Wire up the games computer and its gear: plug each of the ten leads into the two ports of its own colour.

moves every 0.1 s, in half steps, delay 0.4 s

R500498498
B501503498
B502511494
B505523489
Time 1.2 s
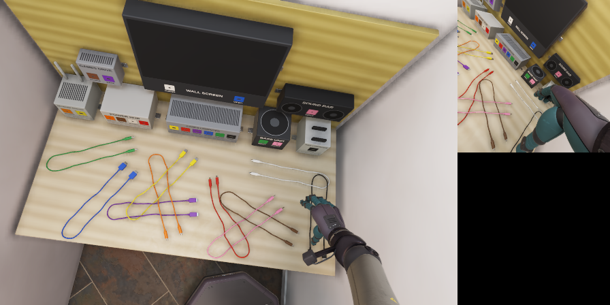C572 R579716271500600500484500599096t515488623i521606624m504606625r487607622l472604602e555590211

B508535483
B511545478
B513553473
B514560470
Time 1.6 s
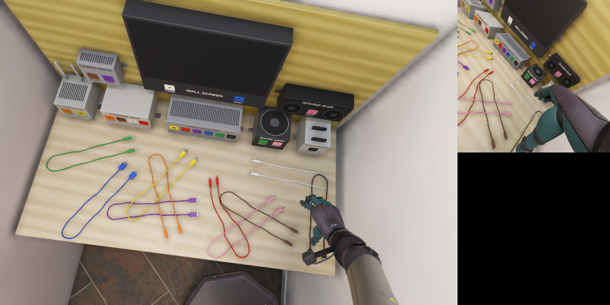C572 R579716270500600500485500599096t515488623i521606624m504606625r487607622l472604602e553590211

B516565467
B517568466
B517568465
B516566466
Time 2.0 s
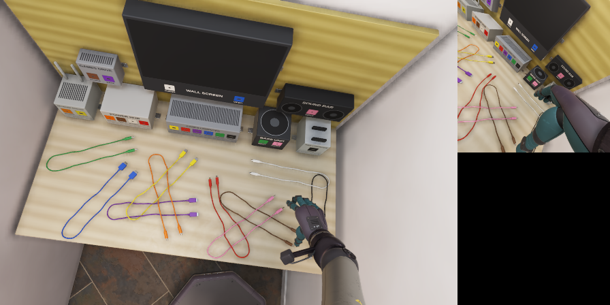C572 R566716270500600500491500600096t515488623i521606624m504606625r487607622l472604602e539590211

B515563468
B514558471
R502500498 B512551474
B510541478
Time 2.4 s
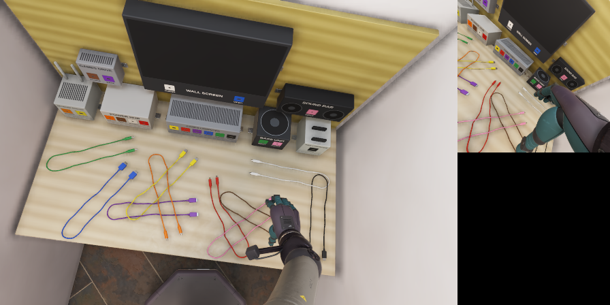C572 R548716270500600500501500600096t515488623i521606624m504606625r487607622l472604602e517590215

B507531484
B505520490
hold
hold
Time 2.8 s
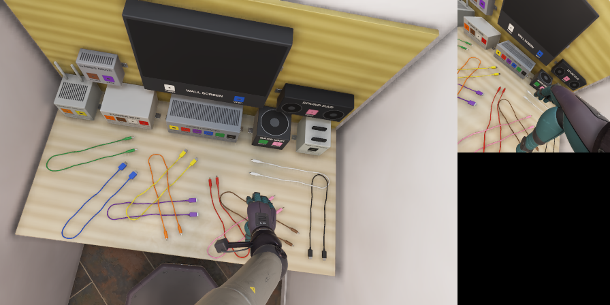C572 R533716272500600500509500600096t515488623i521606624m504606625r487607622l472604602e497590219

hold
hold
hold
hold
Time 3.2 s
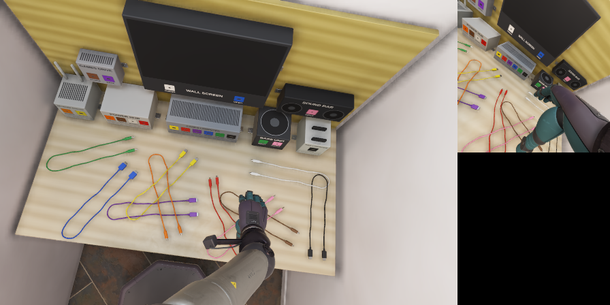C572 R529716273500600500512500599096t515488623i521606624m504606625r487607622l472604602e489590222

hold
hold
hold
R500504498
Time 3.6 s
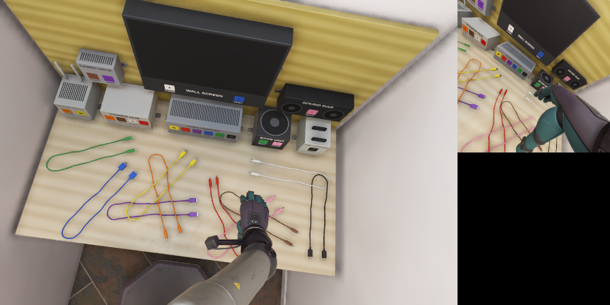C572 R530716272500600500512500599096t515488623i521606624m504606625r487607622l472604602e490590222

R500514498e500516500
R500528498e500530500
R500542498e500544498
R500552498e500552502
R500564498e506560509
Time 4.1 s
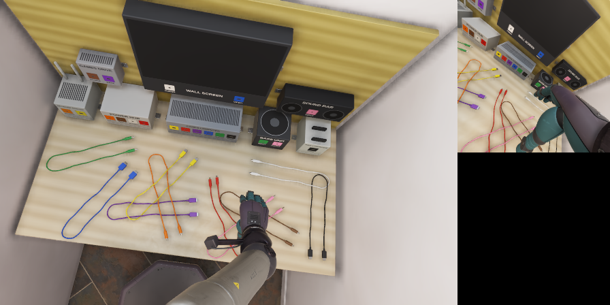C572 R530716273500600500512500599096t515488623i521606624m504606625r487607622l472604602e490590222

R500564498e506560507
R500560498e503558503
R500556498e500556500
R499554496e500556500
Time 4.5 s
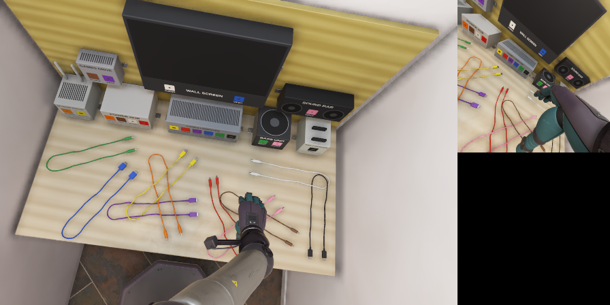C572 R530723273500600500511500599096t515488623i521606624m504606625r487607622l472604602e490596222

R500554498e500554498
R500554498e500556500
R500556498e500556500
R500556498e500558502
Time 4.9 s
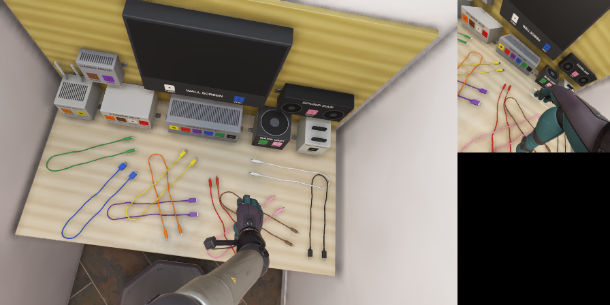C572 R530733273500600500512500599096t515488623i521606624m504606625r487607622l472604602e491605223

R500554498e500556500
R500554498e500556500
R500554498e500556500
R500554498e500556500
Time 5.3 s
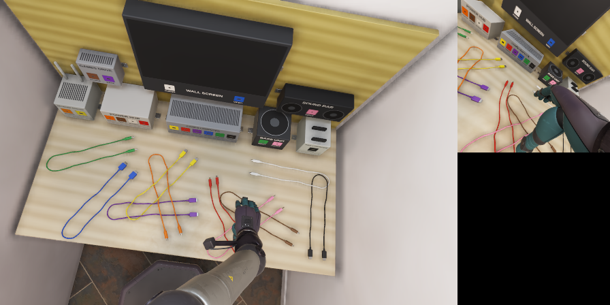C572 R530742273500600500512500599096t515488623i521606624m504606625r487607622l472604602e491614223

R500552498e500554498
R500552498e500554498
R500554498e500554500
R500554498e500554500
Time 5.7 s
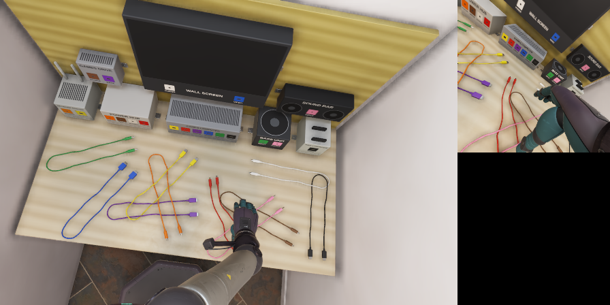C572 R530751273500600500511500599096t515488623i521606624m504606625r487607622l472604602e491623223

R500552498e500554498
R500546498e494552493
R500536498e491544490
R500522498e492530492
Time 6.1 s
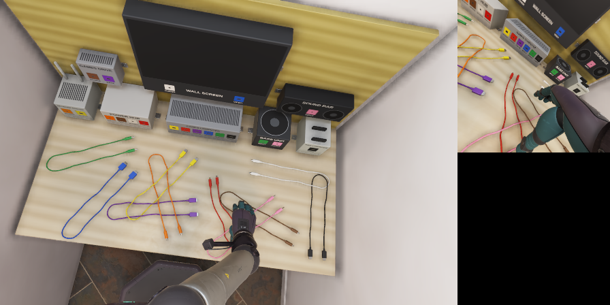C572 R530760273500600500512500599096t515488623i521606624m504606625r487607622l472604602e491632223

hold
hold
hold
hold
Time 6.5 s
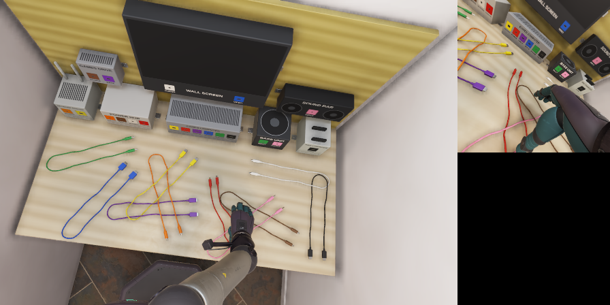C572 R530767273500600500511500599096t515488623i521606624m504606625r487607622l472604602e490640222

Rm500499500
Ri498500500m500485500r500492501l500499501
Ri496500500m500453485r500462496l502480507
Ri495500500m501445465r502437471l505448498
Rm502459453r502447450l507438471
Ri498500500m502483465r502474452l505459452
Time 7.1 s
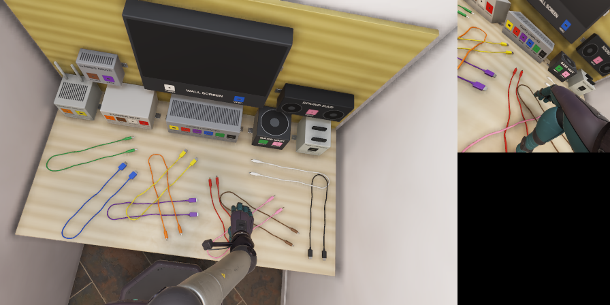C572 R530768273500600500512500599096t515488623i521606624m504606625r487607622l472604602e489642222

Rr501496473l502487464
Rm501499495l500500483
Rr500501497
R494500499500504500500t500511501i500489501m500500499r500500499l500501497
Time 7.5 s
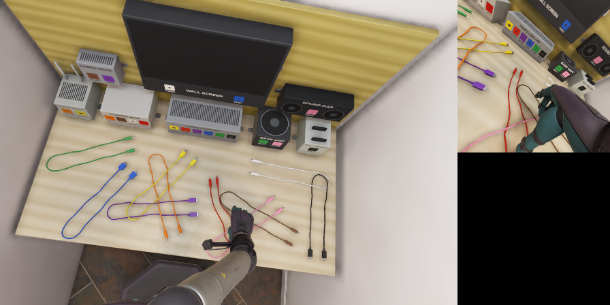C572 R530768273500600500512500599073t515488623i516604624m505548592r489544594l477551599e489642222

R484500504500508502500
R466500512501518504500t500513501i500487500
R448500523501528506500t500510497i499487489
R429502529502536508500t500511490i500486484
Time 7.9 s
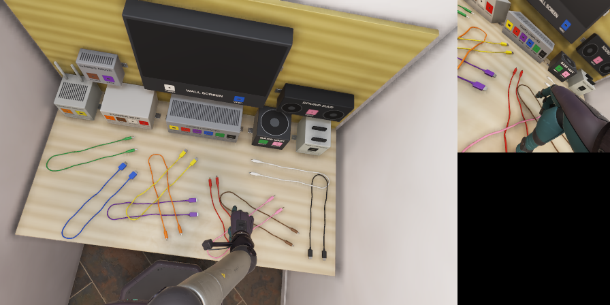C572 R530768273500600500512500599071t515488623i515605624m506544575r490540567l478538561e489642222

R418502534504544509500t501513483i501489485
R409502534505546511500i502491492
R405502535505550511500t501511491i502490497
R404502535505550511500t501510497i501494500
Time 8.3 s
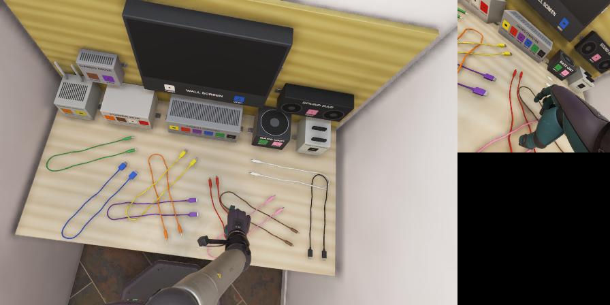C572 R526768274498600500519500598047t515503624i515587623m506544574r490540566l478539560e487641221

R404502537504550509500t501510499i500495500
R404502537506550509500t500502500i500496500e365518520
R404500537508550508500i500497500e351528513
R404500537510552508500t500501500
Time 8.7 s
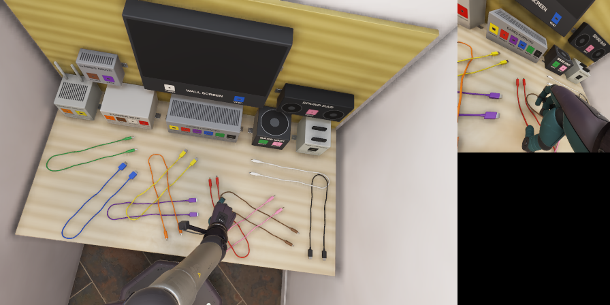C572 R512769280493600504543500591026t516517608i517573608m506544574r490540566l478539560e478640222

R404500537510552508500t500503500
R402500538510550508500t500501499i500498499r500500499l501500499
R400500538512550507500t500503498i501495498m500500498r500500498l501500498
R400498538512550505500t500501500i500501500m499500500r500501500l501500500
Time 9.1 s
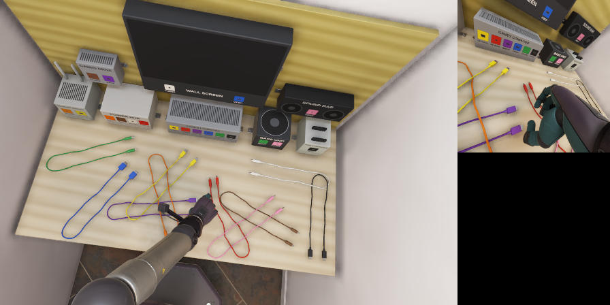C572 R497769287490599508566500575016t517524607i517567608m506544574r490540566l478539560e458642225

R401498540512550505500i500502501m500500501r500500501
R400498538511548504500m500500501l500500501
R400500538513548503500
R400502538513548503500
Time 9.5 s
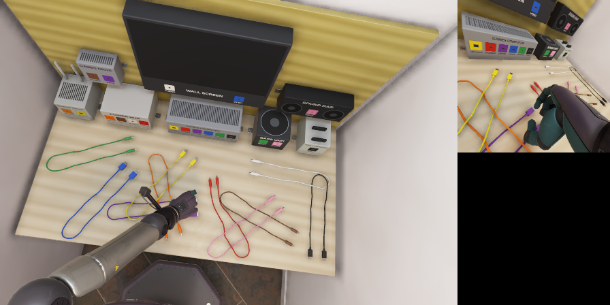C572 R482770293489598516584500554012t517526606i518565607m506544574r490540565l479539559e429652224

R400502538513550503500
R402502538511550502500
R404502535511550502500
R404502535510550500500
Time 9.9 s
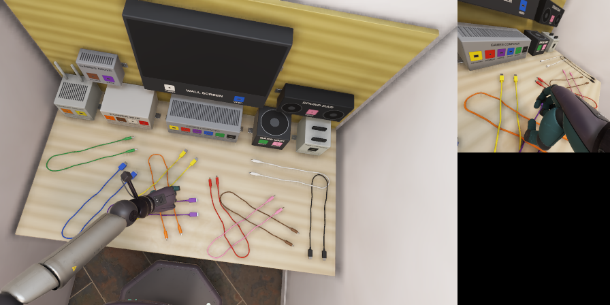C572 R466769300493597525596500529012t517527607i518567608m506544574r490540566l479539560e402672215

R402502536512550499500
R402502538512550499500
R404504537512550497500
R408508536512550497500
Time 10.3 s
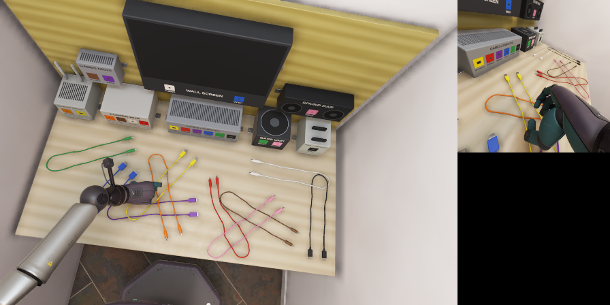C572 R450770306500595532600500501013t517527607i518567608m506544574r490540566l479539560e391691210

R412516535509550496500
R425526530509548496500e522566575
R442538522509544496500e524568568
R462546513508536498500
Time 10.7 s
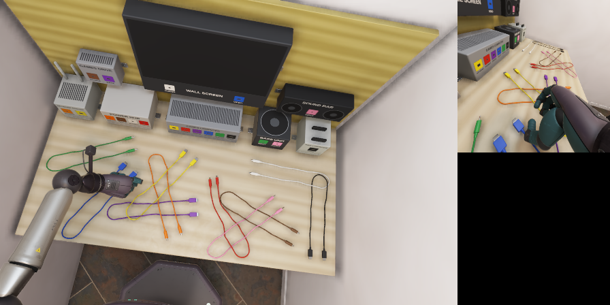C572 R434770313510592537597500474013t517527607i518567608m506544574r490540566l479539560e388704213

R479546507506528499500
R492536502504518499500
hold
R500510498
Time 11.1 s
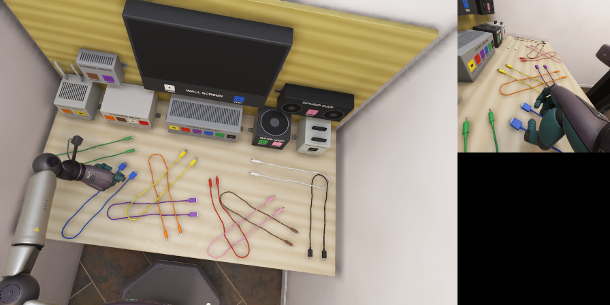C572 R422774318524590538586499449013t517527607i518567608m506544574r490540566l479539560e391714224

hold
hold
hold
hold
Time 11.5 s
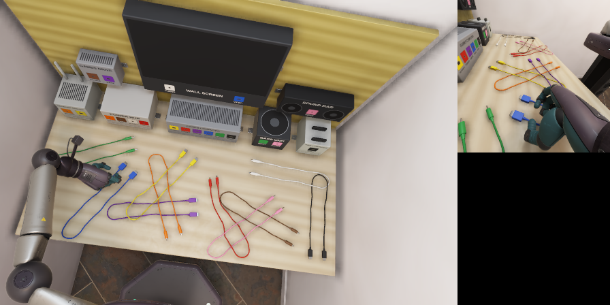C572 R419780319530588537579499438013t517527607i518567608m506544574r490540566l479539560e393720230

hold
R503496497
hold
R503496497
R503496497
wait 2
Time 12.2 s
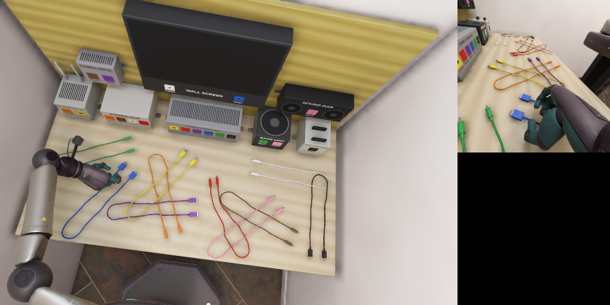C572 R419780319529588537579500438013t517527607i518567608m506544574r490540566l479539560e394720230

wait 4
R508508508
R515518519
R523528529
R526532533
R521532528
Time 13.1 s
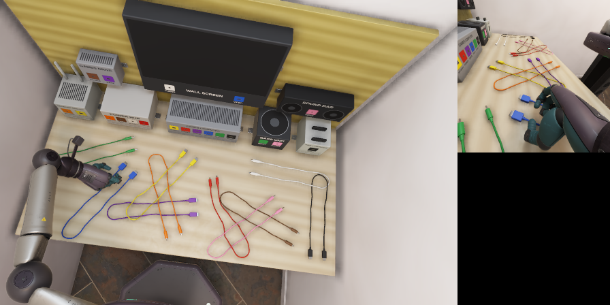C572 R419780319529588537579500438013t517527607i518567608m506544574r490540566l479539560e393720230

R515528519
R509526510500500502500
R505522505
R504516501
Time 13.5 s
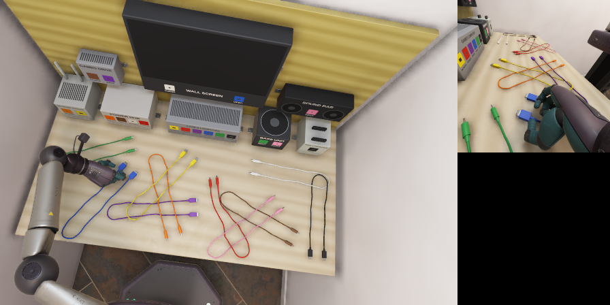C572 R422785324530588537579499438013t517527607i518567608m506544574r490540566l479539560e396722234

R504508499
hold
Rt500505500i500495500
hold
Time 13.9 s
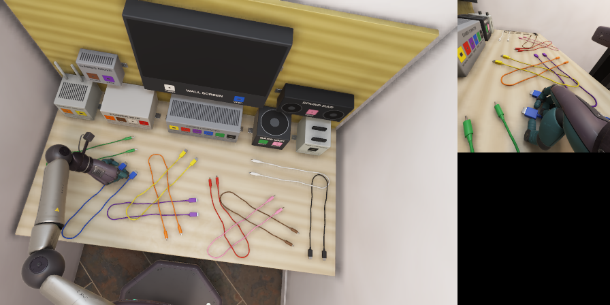C572 R424789326529588537579500438013t517527607i518567608m506544574r490540566l479539560e398725237

Ri500495500
R501502498t500501500i500499500
Rt500504498i501493497m500500499r500500498l500500499
Rt501511494i502487493m500500497r500500497l500500497
Rt502516491i504483490m500500497r500500497l501500497
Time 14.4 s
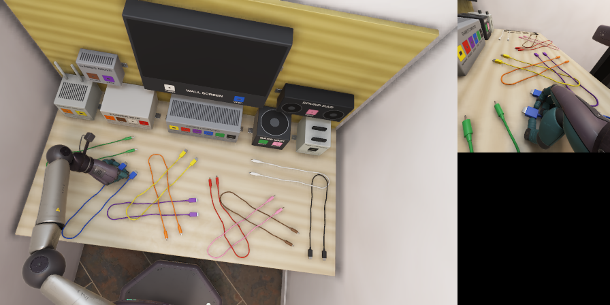C572 R424789326529588537579500438008t517530606i518564608m506544574r490540566l479539560e398725237

Rm500500497r500500497
Rt502518491i504482490m500500497r500500497l501501497
Rm500500497r500500497
Rm500500497r500500497l500500498
Rm500500497r500501497l500500498
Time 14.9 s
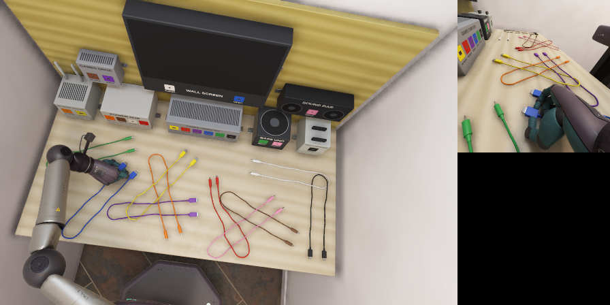C572 R424790326529588537579500438006t518531606i518562607m506544571r490540563l479539557e398725237

hold
Rm500500497r500501498l500501498
hold
R502496500
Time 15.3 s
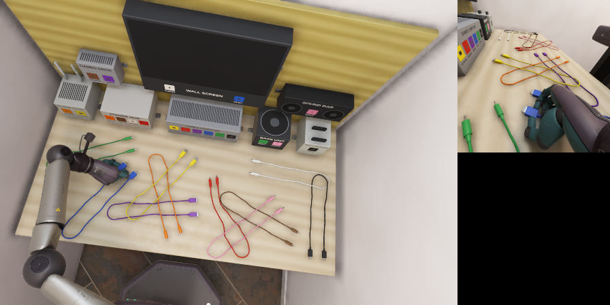C572 R424790326529588537579500438006t519531606i518562608m506544567r490540560l479540554e398725237

R502484500m500501498r500501499l500501499
R501468498500498500500
R501452498500496500500t500514492i503486492m500501499r499501499l500501499
R505434497500490500500t499509495i502490495m500501499r499501498l500501499e485468479
R514414497500486500500t499508496i502491496e481458472
R530398497500480500500r500501499e477450462
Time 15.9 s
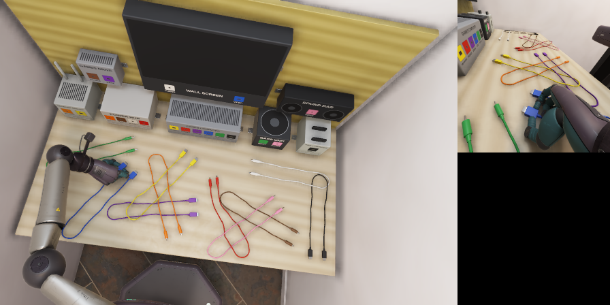C572 R424789326529589537579500438006t519531607i518562608m506544564r490541557l478541552e398725237

R553392498500476500500r500501500
R582400497498474500500
R606418497498474500500
R625438499498476500500
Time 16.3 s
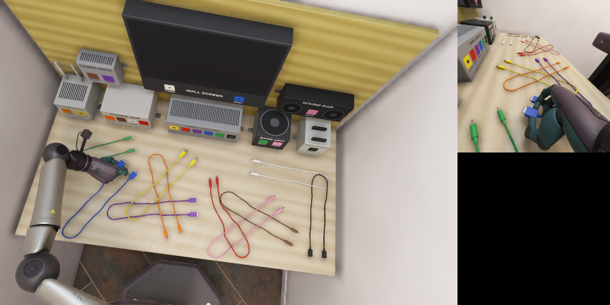C572 R424780326527589538581500442007t518531606i518562608m506545562r490542555l478542551e396720234

R636456501500478500500
R643470503500478500500t500509495i501489494m500500501e512462509
R645484507500480500500t501511494i502487493e520468522
R644496509500480500500t501513493i503486492e527476537
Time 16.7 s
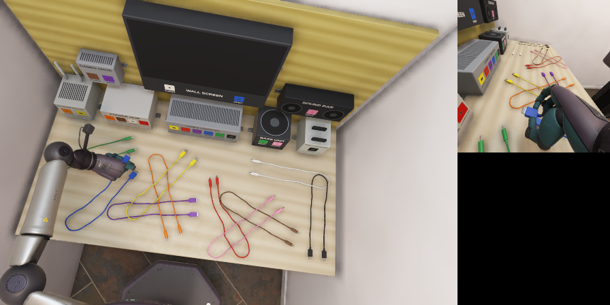C572 R435765326521589540588500453007t518531606i519562608m506545562r490543555l478543550e393710228

R642508511500482500500t501515492i503484491
R639520514500482500500t501517491i502483489
R638532519500484500500t502517491i500482489
R633540524500484500500
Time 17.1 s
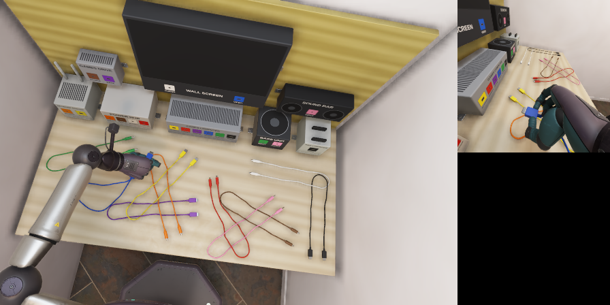C572 R456759327516589542594500465007t518531606i518562608m506545563r490543555l478543550e395703229

R628546529500484500500
R613544535500486500500
R594542539500488500500
R571538547500488500500
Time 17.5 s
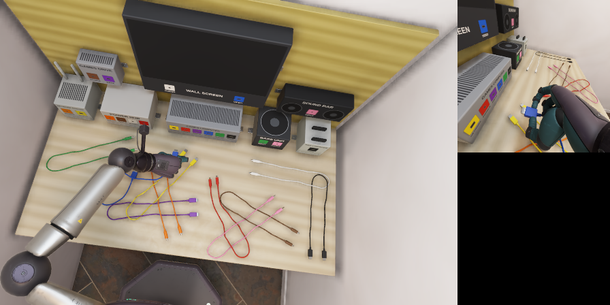C572 R478762330511590543597500474006t517532606i521561608m506545563r490543555l478543550e402699237

R554534553500490500500
R538528555500492500500
R522522550500494500500t500514492i503486491
R513516536t500509495i502490494m500500499
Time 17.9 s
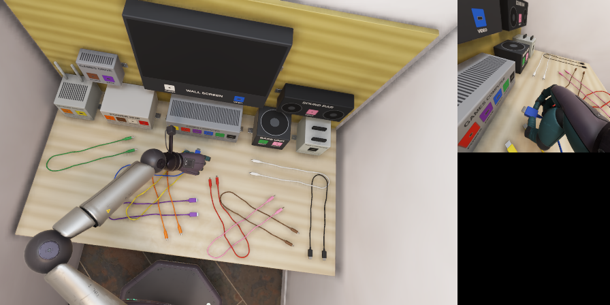C572 R497769335507590543598500482007t519531607i518561608m506545563r490543555l478543550e412698249

R505508521t500508496i502491495
hold
hold
hold
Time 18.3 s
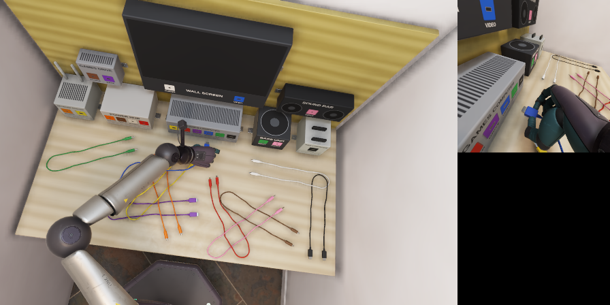C572 R504774344505590543599500487007t518531607i518561608m506545563r490543555l478543550e421701257

hold
hold
hold
hold
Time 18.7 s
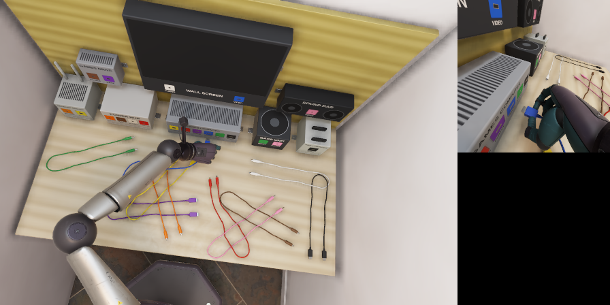C572 R504775347505590543599500488007t518531607i518561608m506545562r490543555l478543550e422703259

hold
hold
hold
hold
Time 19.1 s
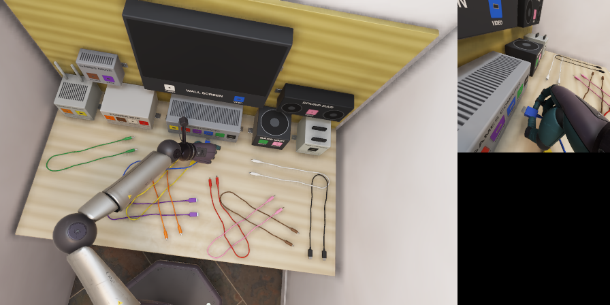C572 R504775347505590543599500488007t518531607i518561608m506545562r490543555l478543550e422703259

hold
hold
hold
hold
